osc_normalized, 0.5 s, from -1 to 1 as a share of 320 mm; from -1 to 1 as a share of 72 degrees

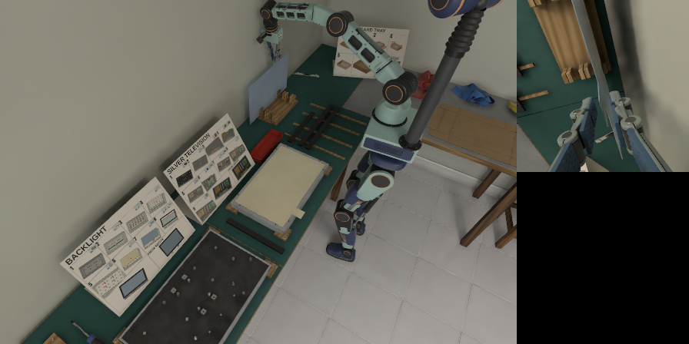R 679 -209 285, -3 -24 -97, 99 -10 -1, 20. Base. Camera 51 1267 1226, 28 -58 -76, -90 -44 0

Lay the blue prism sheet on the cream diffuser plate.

[0.000, 0.000, -0.002, 0.000, 0.000, 0.000, 1.00, 0.000, 0.000, 0.000]
